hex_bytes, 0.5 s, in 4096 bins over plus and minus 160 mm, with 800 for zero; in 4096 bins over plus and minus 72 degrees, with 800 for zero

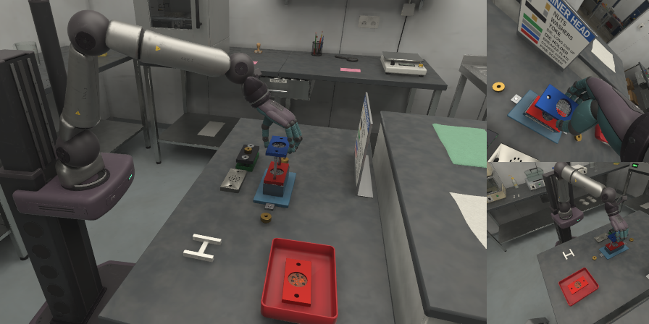R 106 423 855, 0 100 1, 98 0 -20, 50, tips 15 12 125, 21 78 125, 4 77 125, -13 77 122, -28 88 110. Base. Camera 573, 1 49 87, 100 -1 0

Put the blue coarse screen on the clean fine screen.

7FC7FE89D800800800A16800800800800800800800800800800800800800800800800800800
